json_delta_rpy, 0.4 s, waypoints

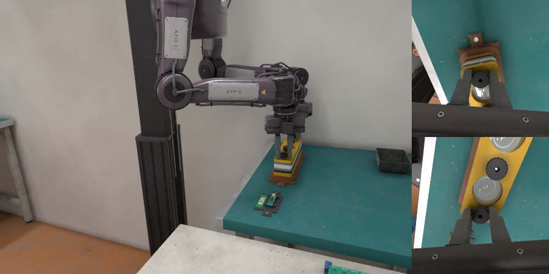R 318 -73 90, 0 0 -100, 98 18 0, 23. L 362 129 90, 0 1 -100, 87 -50 0, 24. Base. Camera 278 -992 446, -21 93 -31, 98 20 -5

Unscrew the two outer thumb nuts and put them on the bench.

{"right": {"position": {"x": -0.7, "y": 1.6, "z": -0.5}, "rotation": {"roll": 0.1, "pitch": 0.0, "yaw": 52.0}, "grip": 0.14}, "left": {"position": {"x": -1.0, "y": -1.5, "z": 0.4}, "rotation": {"roll": -0.5, "pitch": 0.1, "yaw": 52.2}, "grip": 0.14}, "base": {"forward": 0.0, "left": 0.1, "turn_left": 0.0}}
